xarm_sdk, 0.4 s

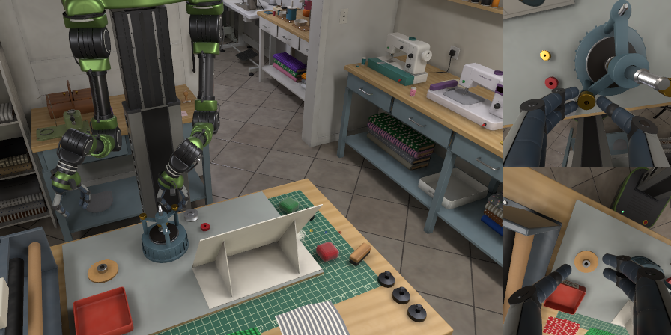R 451 -410 1085, -1 0 -100, -47 88 1, 45, tips 0 -32 145, 12 30 146, -12 30 146. L 478 -81 1003, 1 0 -100, -28 -96 -1, 26, tips 0 22 145, 12 -20 147, -12 -20 146. Base. Camera 1696 -336 1971, -76 35 -55, 42 91 0
right.set_servo_cartesian([451.0, -410.1, 1085.2, 179.6, -0.4, -152.2])
right.set_gripper_position(303)
right.move_thumb(0.0, -31.6, 145.3)
right.move_index(11.5, 30.4, 146.3)
right.move_middle(-11.5, 30.4, 146.3)
left.set_servo_cartesian([478.5, -81.2, 1003.4, -179.6, -0.5, -16.3])
left.set_gripper_position(172)
left.move_thumb(0.0, 22.3, 145.1)
left.move_index(11.5, -20.2, 146.5)
left.move_middle(-11.5, -20.4, 146.5)
base.move(0.0, 0.0, 0.0)

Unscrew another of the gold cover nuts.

right.set_servo_cartesian([451.1, -410.5, 1085.0, 179.6, -0.3, -152.2])
right.set_gripper_position(304)
right.move_thumb(0.0, -31.8, 145.3)
right.move_index(11.5, 30.5, 146.0)
right.move_middle(-11.5, 30.5, 146.0)
left.set_servo_cartesian([476.9, -81.5, 1004.6, -180.2, -0.2, -50.2])
left.set_gripper_position(21)
left.move_thumb(0.0, 17.0, 144.6)
left.move_index(11.5, -15.4, 146.5)
left.move_middle(-11.5, -15.1, 145.5)
base.move(0.0, -0.2, 0.0)
